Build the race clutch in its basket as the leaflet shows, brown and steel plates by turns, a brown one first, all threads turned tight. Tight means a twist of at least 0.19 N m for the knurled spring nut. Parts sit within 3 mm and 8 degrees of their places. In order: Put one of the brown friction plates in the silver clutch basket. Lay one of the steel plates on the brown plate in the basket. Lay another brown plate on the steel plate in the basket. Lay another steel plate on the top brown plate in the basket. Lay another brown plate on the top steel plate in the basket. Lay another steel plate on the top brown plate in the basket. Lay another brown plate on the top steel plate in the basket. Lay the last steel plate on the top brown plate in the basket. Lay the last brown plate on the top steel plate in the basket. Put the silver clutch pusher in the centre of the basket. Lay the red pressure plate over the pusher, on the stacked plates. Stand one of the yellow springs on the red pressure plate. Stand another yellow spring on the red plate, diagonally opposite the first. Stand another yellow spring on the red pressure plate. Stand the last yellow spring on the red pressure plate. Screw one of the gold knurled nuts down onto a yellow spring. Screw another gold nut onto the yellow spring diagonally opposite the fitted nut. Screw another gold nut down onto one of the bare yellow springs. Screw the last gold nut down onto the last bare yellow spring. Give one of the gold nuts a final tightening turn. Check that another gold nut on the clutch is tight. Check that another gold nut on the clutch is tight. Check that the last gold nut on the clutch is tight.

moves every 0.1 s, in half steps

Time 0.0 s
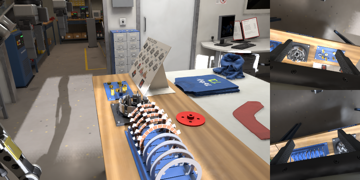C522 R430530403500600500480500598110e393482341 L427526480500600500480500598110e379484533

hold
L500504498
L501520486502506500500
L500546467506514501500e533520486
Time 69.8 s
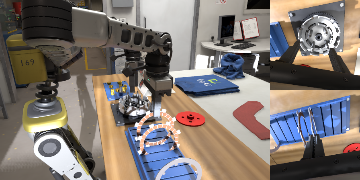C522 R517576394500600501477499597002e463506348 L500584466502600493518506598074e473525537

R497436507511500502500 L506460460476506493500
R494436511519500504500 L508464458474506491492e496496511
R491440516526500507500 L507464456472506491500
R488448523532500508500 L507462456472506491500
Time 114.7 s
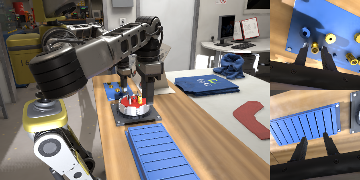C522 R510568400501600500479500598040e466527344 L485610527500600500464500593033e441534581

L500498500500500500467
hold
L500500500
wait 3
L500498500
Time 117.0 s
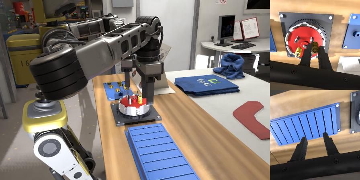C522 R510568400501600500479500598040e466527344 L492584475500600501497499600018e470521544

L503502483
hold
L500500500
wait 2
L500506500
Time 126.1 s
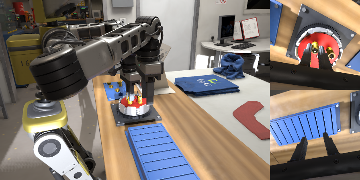C522 R510568400501600500479500598040e466528344 L495596463500600500458500591017e474527530

L500508500
hold
hold
L500500500500500500512
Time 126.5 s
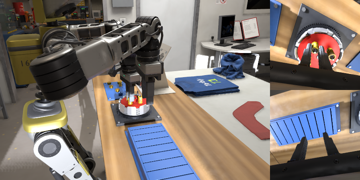C522 R510568400501600500479500598040e466528344 L495596462500600500458500591020e474528530

hold
hold
hold
L500496500
L500486500
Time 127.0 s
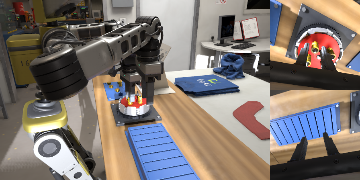C522 R510568400501600500479500598040e466528344 L495596462500600500458500591029e474527530

L500468502
L499452506
L498450523
L497460546
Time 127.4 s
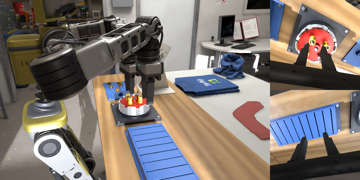C522 R510568400501600501479500598040e466528344 L495586466500600500458500591029e473523533

L498476570500502500500
L497490588
L495498599500502502503
L490504602
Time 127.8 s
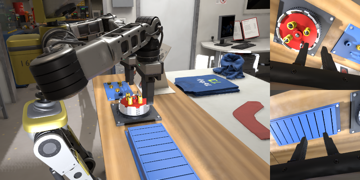C522 R510568400501600501479500598040e466528344 L494584486500600500459500591032e468521549

L486510601500502500500e451498583
L483514599502502500500
L479516600502502500500
L477520598
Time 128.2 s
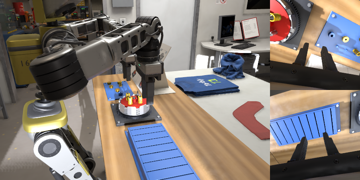C522 R510568400501600501479500598040e466528344 L490587507501600500460500592032e456522567

L475520597500502502500
L475520597
L475520597500502500500
L475520599e420508549
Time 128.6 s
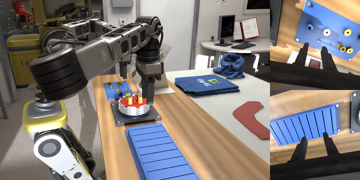C522 R510568400501600501479500598040e466528344 L484592529500600500462500592032e439525581

L475520597502502500500e422508540
L477520597502504500500e427508531
L478526586
L484532571
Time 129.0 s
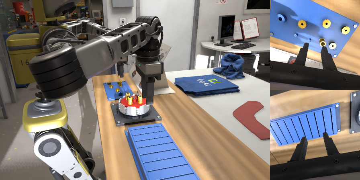C522 R510568400501600500479500598040e466527344 L479597549501600500464500593032e423527589

L489532547
L495528524500502502500
L498520509
hold
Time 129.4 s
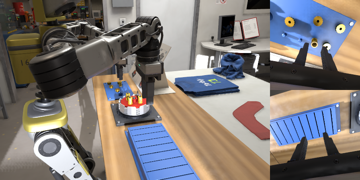C522 R510568400501600500479500598040e466527344 L478602553500600500464500593032e419530590

hold
hold
hold
L502508498
L502516498500500498500
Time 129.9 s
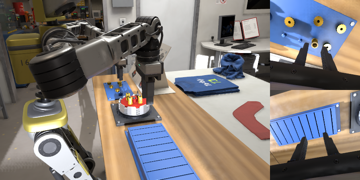C522 R510568400501600500479500598040e466527344 L478603553500600500464500593032e419530590

L500526498
L500530500
L502526500
L500516500
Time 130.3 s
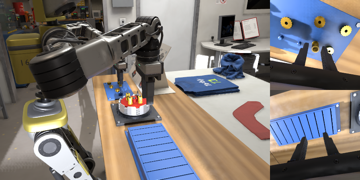C522 R510568400501600500479500598040e466527344 L478609553500600500464500593032e420532590

L500508500
hold
L500500500
L500500500500500500468
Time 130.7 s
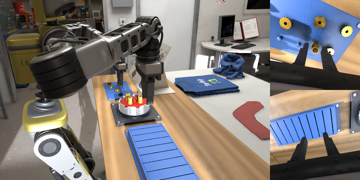C522 R510568400501600500479500598040e466527344 L478609553500600500464500593032e420533590

hold
hold
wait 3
L500498500
L500486500
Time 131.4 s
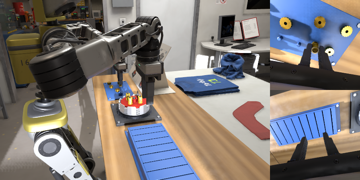C522 R510568400501600500479500598040e466527344 L478609553500600500464500593018e420533590

L500470498
L502454489
L507442474
L518444449500498500500e536472489
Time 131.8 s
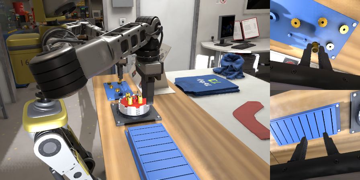C522 R510568400501600500479500598040e466527344 L479598549501600500464500593018e420530590

L526454425
L531464408500498500500
L533468402500498500500
L533470400
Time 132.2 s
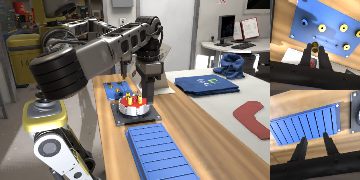C522 R510568400501600500479500598040e466527344 L486590529501600501463500593018e436525583

L533470400500498500500e581476445
L535470399498496500500
L535472399
L531478402500498500500
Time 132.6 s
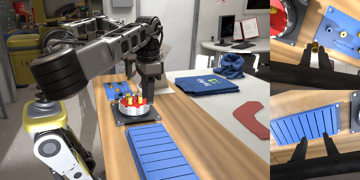C522 R510568400501600500479500598040e466528344 L493584507500600500461500592018e454521569

L530486406500498498500
L531494410500498498500
L530502414500496500500
L528506417
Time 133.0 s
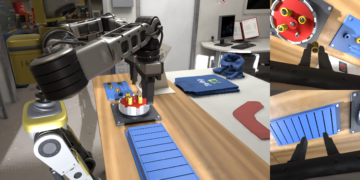C522 R510568400501600500479500598040e466528344 L500583487500600501458499591018e466520553

L525506423498498498500
L519504443
L513502465
L507500482
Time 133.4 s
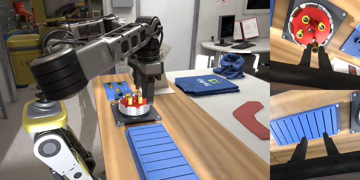C522 R510568400501600500479500598040e466528344 L504584476500600500458500591018e471522541

hold
hold
hold
L500506502
L500514502
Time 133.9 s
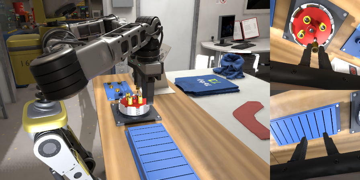C522 R510568400501600501479500598040e466528344 L504584476501600500458500591018e471522540

L498524502500500502500
L498534502
L500542500
L500540500
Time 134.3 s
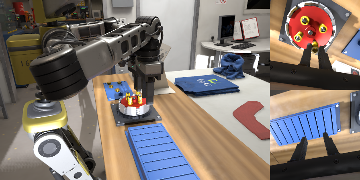C522 R510568400501600500479500598040e466528344 L504591477500600500458500591018e472526540

L500530500
L500520502
L500510500
hold
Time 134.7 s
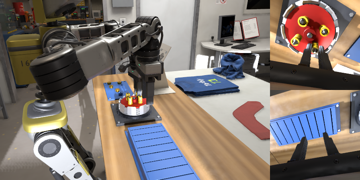C522 R510568400501600500479500598040e466528344 L504596477500600500458500591018e472528540

hold
L500500500500500500511
hold
hold
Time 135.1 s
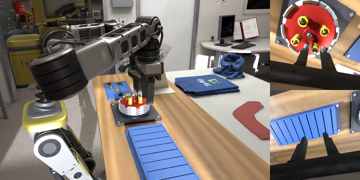C522 R510568400501600500479500598040e466528344 L504596477500600500458500591029e472528540

hold
L500494500
L500484500
L498466502500498500500
L493450507500496500500
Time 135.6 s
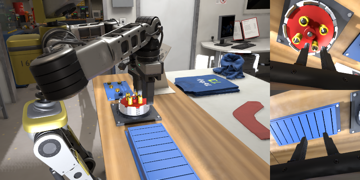C522 R510568400501600500479500598040e466528344 L504592477500600500457500590029e472526540

L480450522500490500500e487464527
L463464540500482500500e478466545
L449482561500474500500
L442500577500468500500
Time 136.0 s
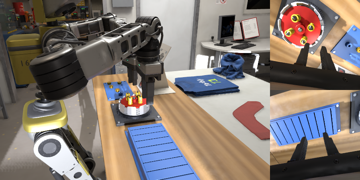C522 R510568400501600501479500598040e466528344 L496584485500600500446500584029e467520550

L446514586500464500507
L453526591500464502500
L458534594500464502500
L462536595500464502500
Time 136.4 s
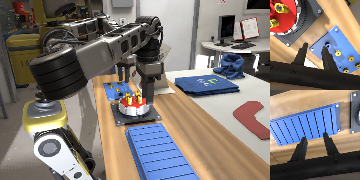C522 R510568400501600501479500598040e466528344 L486589505500600500425500567036e454521569

L462538595500464500500
L462538595500464500500e420512561
L466538586502466500500e426514549
L474542573502468502500e440522537
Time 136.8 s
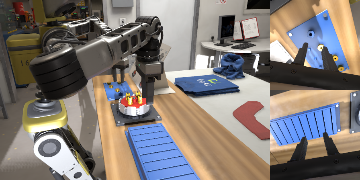C522 R510568400501600501479500598040e466527344 L478598525501600500410500544036e437525583

L481542549500472502500e460520522
L491534526500480500500
L496522509500490500500
L498510502502496500500
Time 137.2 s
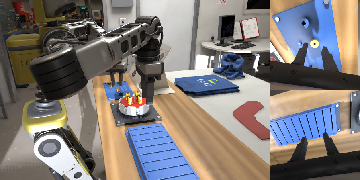C522 R510568400501600500479500598040e466527344 L475605532500600500405500530036e432529586

hold
L500500500500500500500
hold
L502504500
L502512500
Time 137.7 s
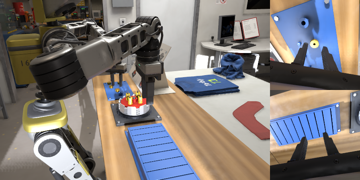C522 R510568400501600500479500598040e466527344 L475606532500600500404500529036e432529586

L502524500
L502532498
L502532498
L502522500
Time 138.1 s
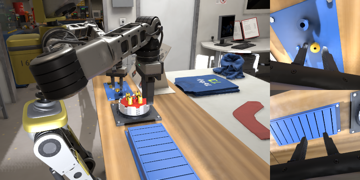C522 R510568400501600500479500598040e466527344 L475612532500600500404500529036e433532585

L500512500
hold
hold
L500500500500500500464
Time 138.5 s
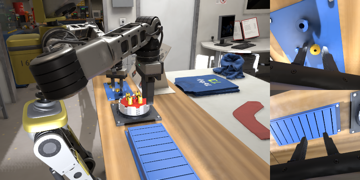C522 R510568400501600500479500598040e466527344 L475613532500600500404500529036e434533585

hold
hold
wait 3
L500498500
L500488500
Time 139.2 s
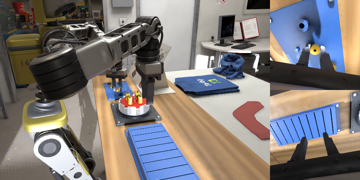C522 R510568400501600500479500598040e466527344 L475613532500600500404500529024e433533585

L500474498
L505456493500498500500
L511442482500492500500
L518444460500484500500
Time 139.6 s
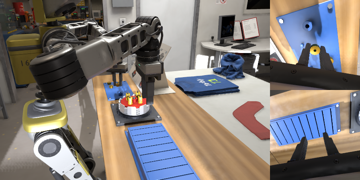C522 R510568400501600500479500598040e466527344 L477603529500600500403500525024e434529585

L528452437500476500500e555474469
L538458423500470500500e572478453
L540462412498466500500e576480442
L541466410498464500500
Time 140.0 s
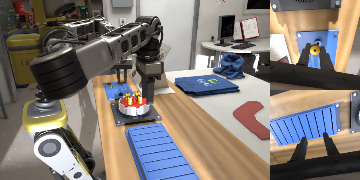C522 R510568400501600500479500598040e466527344 L485594512500600500400500502024e448524575

L541466410500464500500
L541466410500464500500
L541470412500464498500
L540480414500464498500
